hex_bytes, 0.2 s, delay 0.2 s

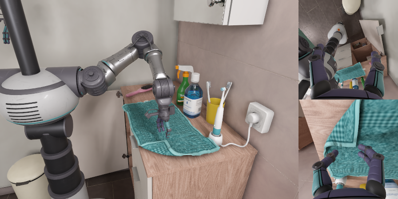R 52 404 561, 5 100 -7, -39 8 92, 36, tips 0 -24 96, 8 23 97, -8 23 97. L -576 102 827, 0 100 0, 25 0 97, 83, tips 0 50 96, 8 -49 97, -8 -49 97. Camera 1290, 0 43 90, 100 1 0

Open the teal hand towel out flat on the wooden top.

8128068098008028348F3800800800800800800800800800800800800800800800000800800800800800800800800800
